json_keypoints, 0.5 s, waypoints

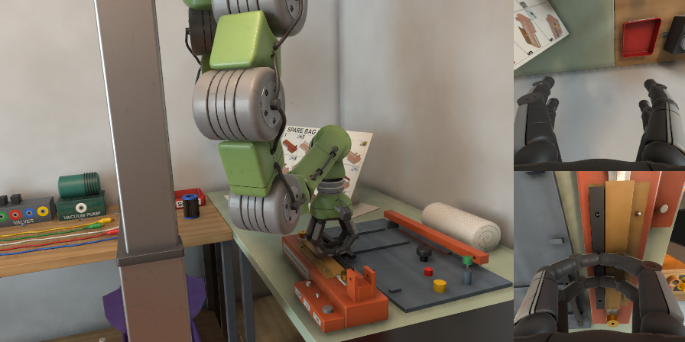R 282 11 58, 1 0 -100, -100 2 -1, 0, tips 19 -6 130, 18 5 130, -18 6 130, -18 -5 130. L 183 770 329, 5 25 -97, -99 12 -2, 126, tips 18 74 147, 18 -74 147, -18 -74 147, -18 74 147. Base. Camera -115 -852 472, 25 94 -22, 96 -27 -6
{"right": {"points": [280.9, 10.4, 178.0, 291.6, 10.7, 58.1, 271.6, 11.0, 58.0], "thumb": [18.6, -6.3, 130.1], "index": [18.4, 5.5, 130.1], "middle": [-18.4, 6.3, 130.3], "ring": [-18.4, -5.2, 130.4]}, "left": {"points": [177.5, 739.4, 445.3, 110.7, 778.8, 328.1, 255.7, 760.6, 330.5], "thumb": [18.4, 74.0, 146.6], "index": [18.4, -74.1, 146.5], "middle": [-18.4, -74.1, 146.5], "ring": [-18.4, 74.1, 146.5]}, "base": [0.0, 0.0, 0.000]}

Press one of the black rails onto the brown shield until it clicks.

{"right": {"points": [279.8, 9.9, 159.1, 290.1, 9.5, 39.1, 270.1, 9.9, 39.1], "thumb": [18.6, 15.8, 111.6], "index": [18.4, -26.2, 100.4], "middle": [-18.4, -26.4, 99.8], "ring": [-18.4, 27.0, 100.0]}, "left": {"points": [176.7, 739.5, 445.2, 109.9, 778.9, 328.1, 254.8, 760.7, 330.3]}, "base": [-0.1, 0.0, 0.000]}
